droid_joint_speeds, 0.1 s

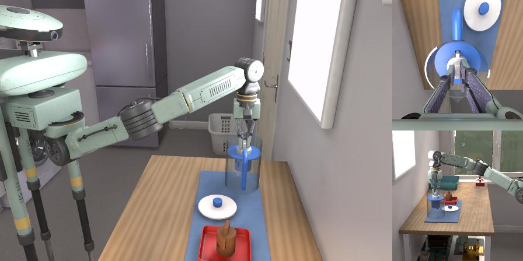R joints 16 115 -85 62 -70 105 128, 796 188 179, 1 0 -100, -98 -21 -1, 11. Torso joints 563. Base. Camera 946 -754 615, -30 87 -39, 95 32 0

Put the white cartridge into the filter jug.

[0.04, -0.06, -0.03, 0.11, -0.02, -0.08, 0.04, 1.00, 0.000, 0.000, 0.000, 0.00]
